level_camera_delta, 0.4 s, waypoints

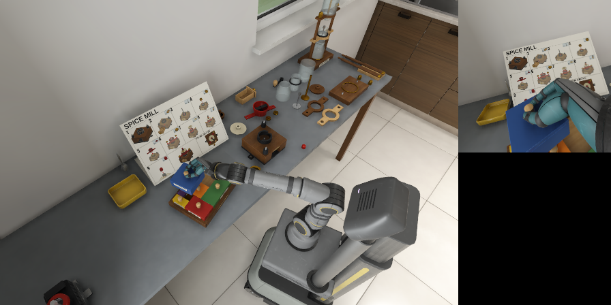R -168 839 563, -82 53 -20, -24 -1 97, 6, tips 13 26 104, 13 52 105, 6 38 52. Base. Camera 1856, -1 79 62, 100 1 0

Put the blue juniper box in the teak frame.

R563531584500506500494t500508498i501492498m500500501 B500500500
